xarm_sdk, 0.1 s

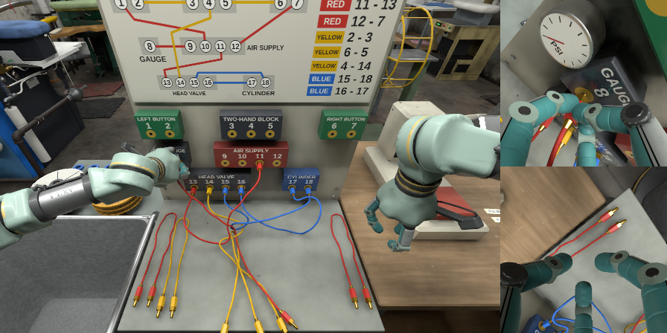R 403 -290 1100, 5 -13 -99, -34 93 -14, 27, tips 0 -21 147, 19 10 147, -19 11 147. L 634 209 1094, 82 -4 -57, 56 -7 82, 4, tips 0 -4 137, 9 -9 145, -13 -3 146. Base. Head 0 40. Camera 105 0 1533, 76 0 -65, 0 -100 0
right.set_servo_cartesian([403.3, -290.5, 1100.1, -172.0, 0.4, -159.9])
right.set_gripper_position(161)
right.move_thumb(0.0, -21.5, 146.9)
right.move_index(18.7, 10.5, 146.5)
right.move_middle(-18.6, 10.6, 146.6)
left.set_servo_cartesian([633.5, 209.0, 1093.5, 124.5, -2.0, 85.9])
left.set_gripper_position(23)
left.move_thumb(0.0, -3.7, 136.6)
left.move_index(8.9, -8.9, 144.9)
left.move_middle(-13.0, -3.4, 145.9)
base.move(0.0, 0.0, 0.0)
head.move(0.1, 40.3)

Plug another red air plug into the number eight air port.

right.set_servo_cartesian([404.6, -290.5, 1099.4, -172.1, 0.3, -159.9])
right.set_gripper_position(160)
right.move_thumb(0.0, -21.8, 146.3)
right.move_index(18.5, 10.3, 146.4)
right.move_middle(-19.2, 11.1, 146.8)
left.set_servo_cartesian([643.8, 210.7, 1097.0, 123.6, -2.1, 86.3])
left.set_gripper_position(135)
left.move_thumb(0.0, -11.2, 131.2)
left.move_index(-20.0, 11.8, 118.8)
left.move_middle(20.3, 11.3, 118.4)
base.move(0.2, 0.0, 0.0)
